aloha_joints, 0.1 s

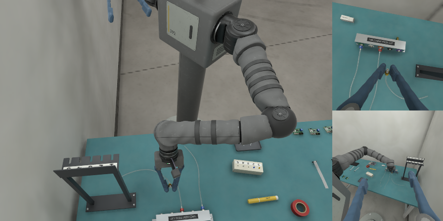R joints 122 67 -78 143 -78 45 -1, 326 -40 530, 31 86 -40, 95 -28 13, 124. L joints 84 59 -100 109 -153 99 76, 546 386 99, 26 32 -91, 78 -63 0, 12. Camera 747 589 977, -40 -44 -81, -72 69 -1
[1.462, 1.025, -1.744, 1.897, -2.664, 1.735, 1.326, 0.10, 2.130, 1.173, -1.360, 2.490, -1.357, 0.788, -0.023, 1.00]

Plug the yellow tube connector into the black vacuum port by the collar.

[1.425, 1.029, -1.702, 1.805, -2.538, 1.661, 1.254, 0.00, 2.130, 1.172, -1.360, 2.489, -1.357, 0.788, -0.023, 1.00]
